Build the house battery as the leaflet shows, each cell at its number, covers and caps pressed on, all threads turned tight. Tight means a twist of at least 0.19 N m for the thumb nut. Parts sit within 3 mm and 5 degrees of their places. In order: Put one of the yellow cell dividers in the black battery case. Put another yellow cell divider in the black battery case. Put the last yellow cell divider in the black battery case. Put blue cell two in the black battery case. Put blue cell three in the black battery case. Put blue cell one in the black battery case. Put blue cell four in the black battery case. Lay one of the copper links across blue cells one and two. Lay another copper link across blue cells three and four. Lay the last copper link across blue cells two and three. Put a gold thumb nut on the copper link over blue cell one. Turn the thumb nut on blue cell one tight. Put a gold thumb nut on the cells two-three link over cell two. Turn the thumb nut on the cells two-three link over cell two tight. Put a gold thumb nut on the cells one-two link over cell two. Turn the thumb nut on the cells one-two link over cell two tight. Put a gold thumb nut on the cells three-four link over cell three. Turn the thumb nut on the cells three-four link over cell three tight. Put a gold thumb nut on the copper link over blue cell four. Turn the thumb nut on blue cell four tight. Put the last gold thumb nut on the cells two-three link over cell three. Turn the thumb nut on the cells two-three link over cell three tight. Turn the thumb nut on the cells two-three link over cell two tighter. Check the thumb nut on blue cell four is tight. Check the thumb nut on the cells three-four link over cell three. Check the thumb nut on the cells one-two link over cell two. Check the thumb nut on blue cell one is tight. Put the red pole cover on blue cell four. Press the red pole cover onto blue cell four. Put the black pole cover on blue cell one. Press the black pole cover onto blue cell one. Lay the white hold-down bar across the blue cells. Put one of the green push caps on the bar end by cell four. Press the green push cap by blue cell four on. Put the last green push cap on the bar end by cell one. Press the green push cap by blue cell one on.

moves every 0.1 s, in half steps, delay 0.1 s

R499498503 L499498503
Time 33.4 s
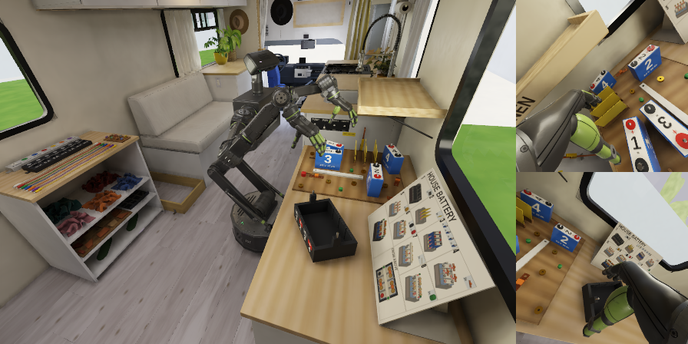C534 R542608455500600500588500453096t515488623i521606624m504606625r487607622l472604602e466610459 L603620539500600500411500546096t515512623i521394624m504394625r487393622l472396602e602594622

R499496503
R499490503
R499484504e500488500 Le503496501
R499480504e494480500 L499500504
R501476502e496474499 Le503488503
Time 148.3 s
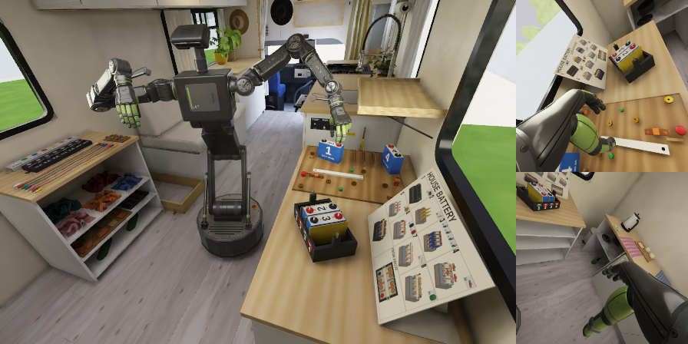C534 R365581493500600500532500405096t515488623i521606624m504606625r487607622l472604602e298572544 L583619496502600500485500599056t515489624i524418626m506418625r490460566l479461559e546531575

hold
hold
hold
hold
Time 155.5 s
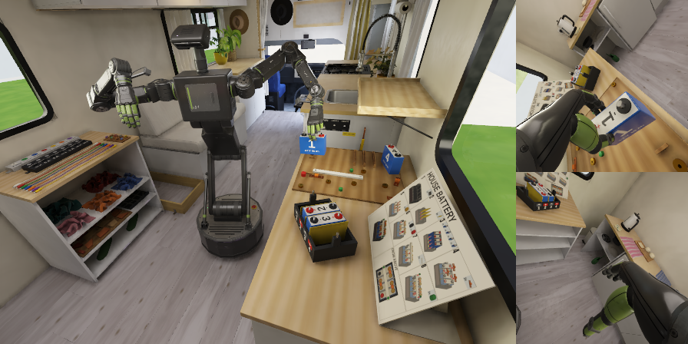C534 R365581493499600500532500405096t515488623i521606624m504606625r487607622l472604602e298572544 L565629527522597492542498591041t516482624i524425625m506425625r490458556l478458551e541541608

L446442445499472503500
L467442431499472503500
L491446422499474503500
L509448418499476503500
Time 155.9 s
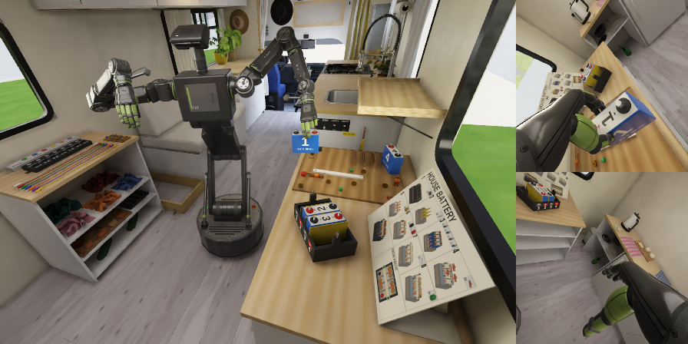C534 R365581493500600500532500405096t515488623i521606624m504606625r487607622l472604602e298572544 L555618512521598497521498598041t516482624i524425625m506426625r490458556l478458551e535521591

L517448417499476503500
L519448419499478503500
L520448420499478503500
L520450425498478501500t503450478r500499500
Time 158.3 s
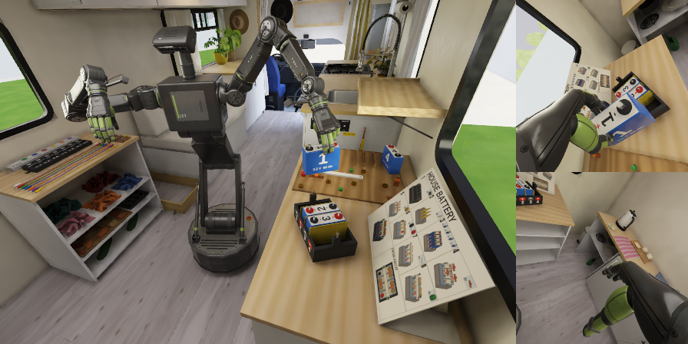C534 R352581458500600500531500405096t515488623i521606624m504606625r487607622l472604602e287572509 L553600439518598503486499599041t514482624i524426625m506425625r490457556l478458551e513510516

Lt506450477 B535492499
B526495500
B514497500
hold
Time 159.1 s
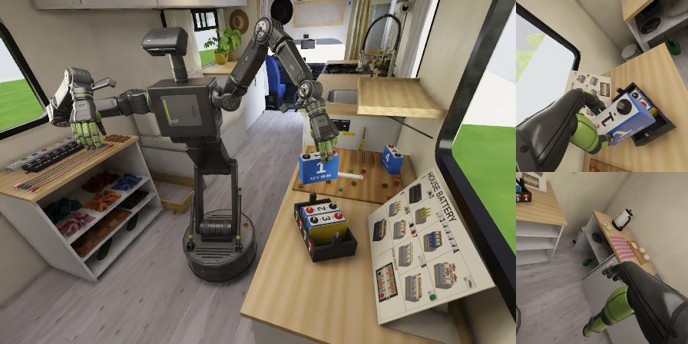C534 R349580448499600499531500405096t515488623i521606624m504606625r487607622l472604602e283572498 L551600428518598503486500599041t515482624i524426625m506425625r490457556l478458551e510510505

hold
hold
hold
hold
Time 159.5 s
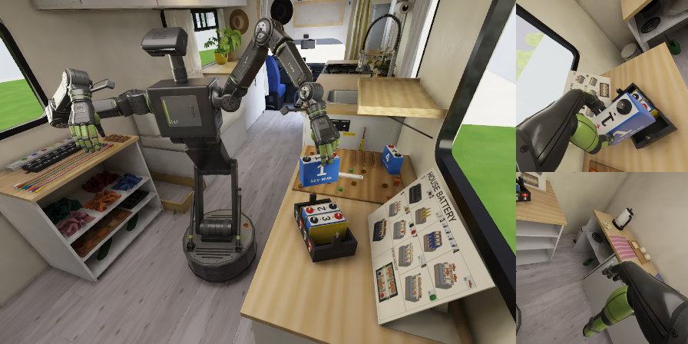C534 R349581446500600500531500405096t515488623i521606624m504606625r487607622l472604602e283572498 L551601426518598504486499599041t515482624i524426625m506425625r490457556l478458551e510510505

hold
L496500501
L496512499
L496526501
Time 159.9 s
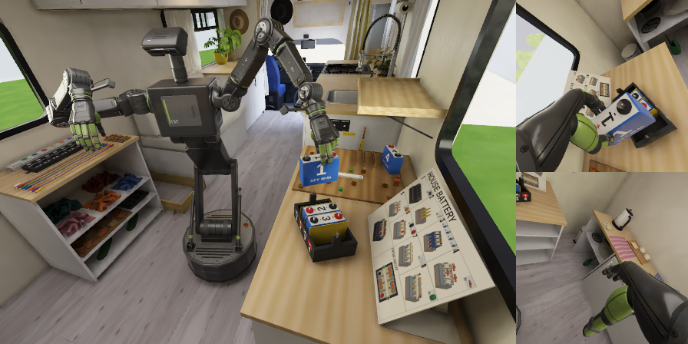C534 R349581446500600500531500405096t515488623i521606624m504606625r487607622l472604602e283572498 L550603427518598503486499599041t515482624i524426625m506425625r490457556l478458551e510511504

L497534503
L498538505500498500500
L498536505
L495526504t507450477i496527491m500525490
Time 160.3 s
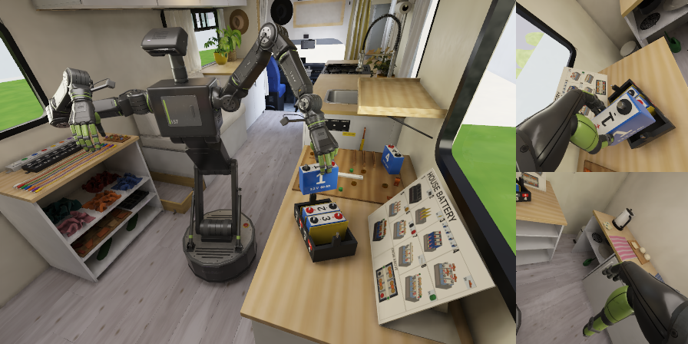C534 R350581446500600500531500405096t515488623i521606624m504606625r487607622l472604602e283572498 L551612427518598504485499599041t515482624i524426625m506425625r490457556l478458551e513514501

L495516504
L497500503
L497492503
hold
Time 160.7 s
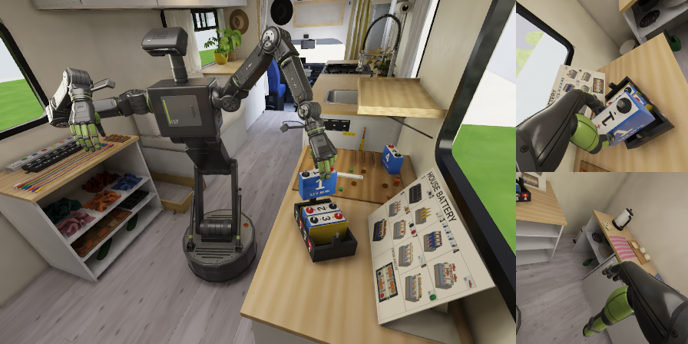C534 R349581446500600500531500405096t515488623i521606624m504606625r487607622l472604602e283572498 L551617427518598504485499599041t517482624i523425625m507426625r490457556l478458551e516517499

hold
hold
hold
L497486503t504450478m498524491
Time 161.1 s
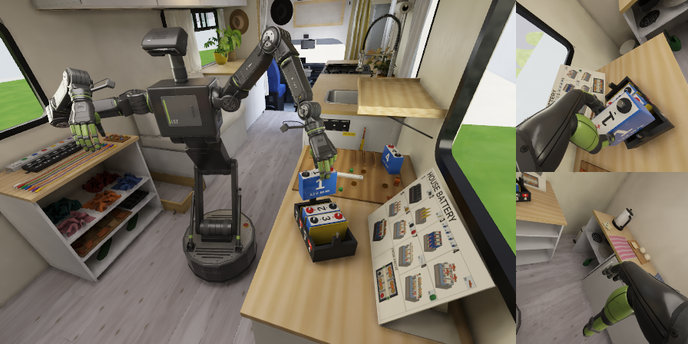C534 R349581446500600500531500405096t515488623i521606624m504606625r487607622l472604602e283572498 L551617427518598504485499599041t517482624i523425625m507426625r490457556l478458551e516517499

hold
hold
hold
L501494496503502508500
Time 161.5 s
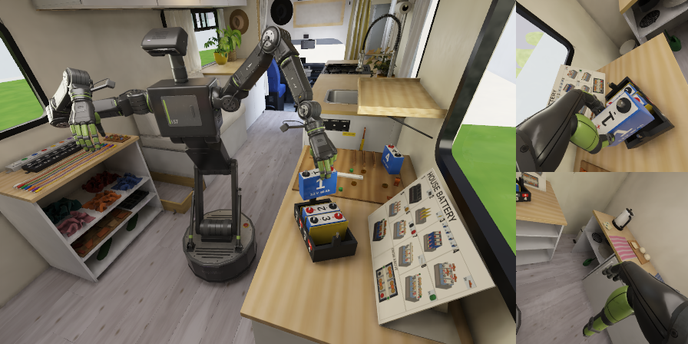C534 R349581446500600500531500405096t515488623i521606624m504606625r487607622l472604602e283572498 L551617427518598504485499599041t517482625i522425625m506426625r490457556l478458551e516517500

L503500486509506512500
L505500483514504510500t503450478i499527492
L501500485517502507500
L496502484517500505500
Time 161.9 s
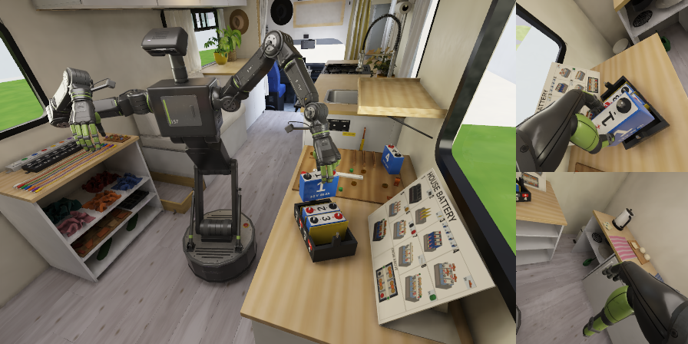C534 R350581446499600500531500405096t515488623i521606624m504606625r487607622l472604602e283572498 L552619425512599512488490599041t516482625i523425625m506426625r490457556l478458551e517520496

L495508487516500503500
L497510497509500501500
L498508505
L498506507
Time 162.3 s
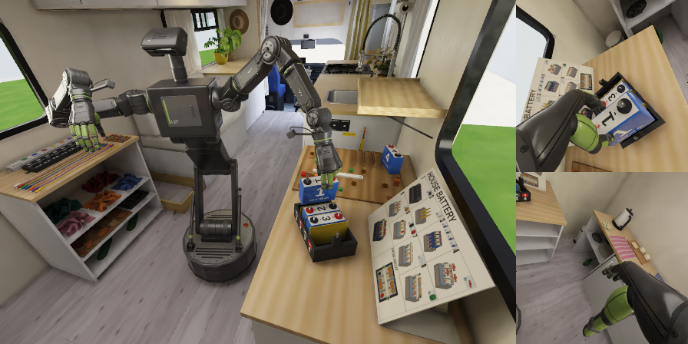C534 R349581446500600500531500405096t515488623i521606624m504606625r487607622l472604602e283572498 L552624423510597520488481597041t516482624i524425625m506425625r490457556l478458551e515523487

L498502505
L497498499501500502500
L497492492
L497488492498500501500
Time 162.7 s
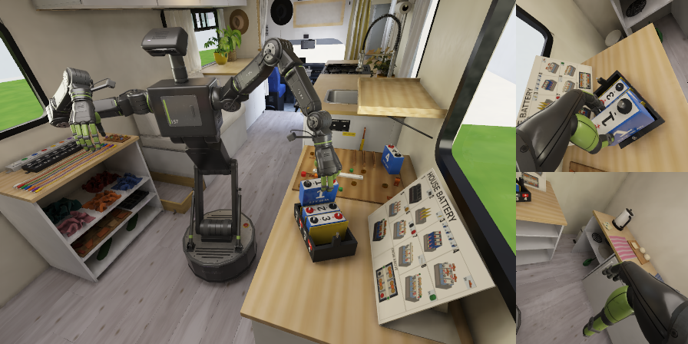C534 R349581446500600500531500405096t515488623i521606624m504606625r487607622l472604602e283572498 L552626422510597521488480597041t516482624i524425625m506425625r490457556l478458551e516525486

L497488499496500499500
L497490510489500500500
L495494517484500497500
L495500521482500496500
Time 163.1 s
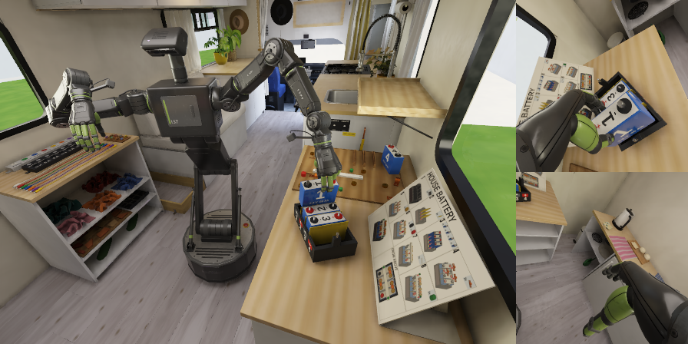C534 R349581446500600500531500405096t515488623i521606624m504606625r487607622l472604602e283572498 L552627423511598514487487598041t516482624i524425625m506426625r490457556l478458551e518525490

L495504521480500499500t503450477
L494508519485500499500
L493508515489502500500
L495502508
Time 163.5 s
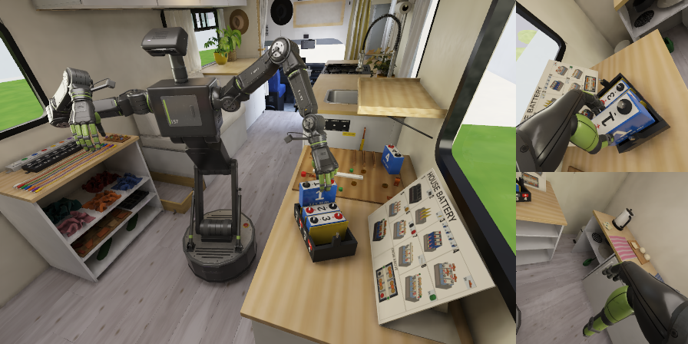C534 R350581446500600500531500405096t515488623i521606624m504606625r487607622l472604602e283572498 L552630426513599503488498599041t514482624i524426626m506425625r490457556l478458551e524527498

L496494506498500501500
hold
hold
L494494500501496496500
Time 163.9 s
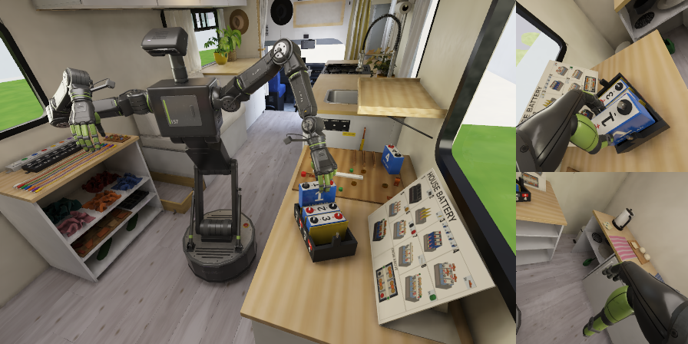C534 R349581446500600500531500405096t515488623i521606624m504606625r487607622l472604602e283572498 L551631427513599502488499599041t514482624i524426626m506425625r490457556l478458551e525527499

L492500501500492489500
L490504502
L494504502499498498500
L494498502
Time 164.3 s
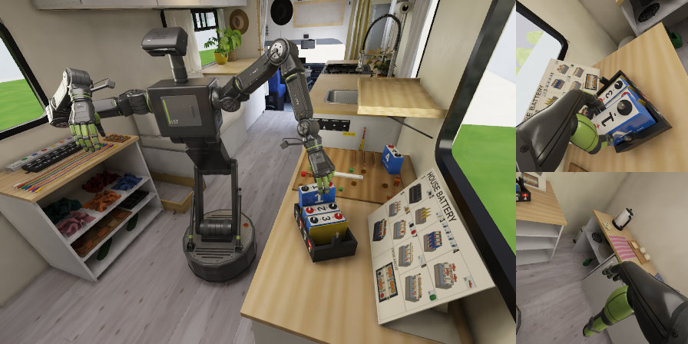C534 R349581446500600500531500405096t515488623i521606624m504606625r487607622l472604602e283572498 L551634426518598503484500599041t514481624i524426625m506425625r490457556l478458551e522527494

L491492503
L488488502
L487490500
L494494500499500503500t506451478m499525490
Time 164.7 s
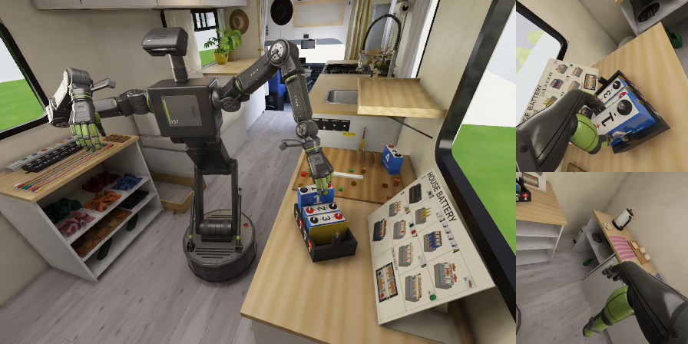C534 R350581446499600500531500405096t515488623i521606624m504606625r487607622l472604602e283572498 L549635426518598503484500599041t514481624i524426626m506425625r490457556l478458551e522527493

L501500504500500506500
L506506504499500509500
L508508504498500507500
L504502505
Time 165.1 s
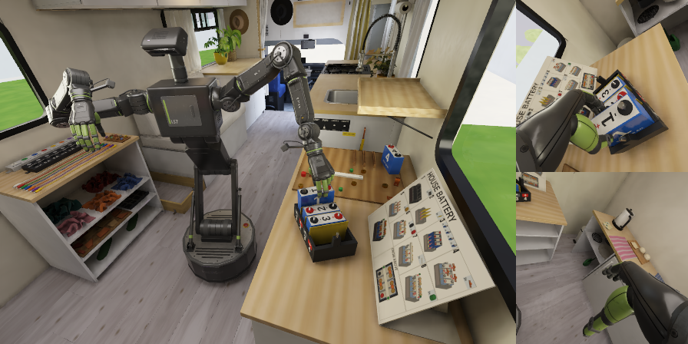C534 R350581446500600500531500405096t515488623i521606624m504606625r487607622l472604602e283572498 L551638426513599503483499599041t514482624i524426625m506425625r490457556l478458551e526531495

hold
hold
hold
L498502501499498504500t507450478
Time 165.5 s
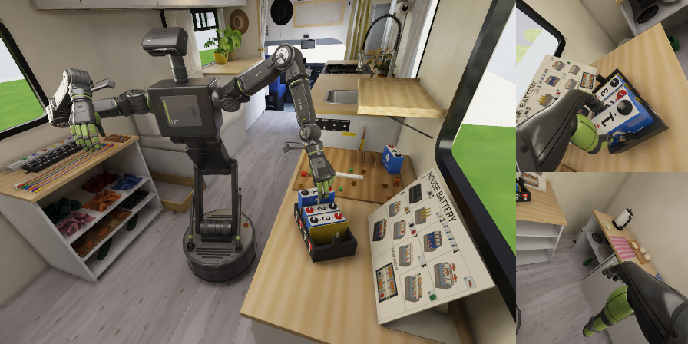C534 R349581446500600500531500405096t515488623i521606624m504606625r487607622l472604602e283572498 L551639426513599503484500599041t514482624i524426626m506425625r490457556l478458551e526531495

L500516500498498507500
L498520501
L498512501499500503500
L494504502
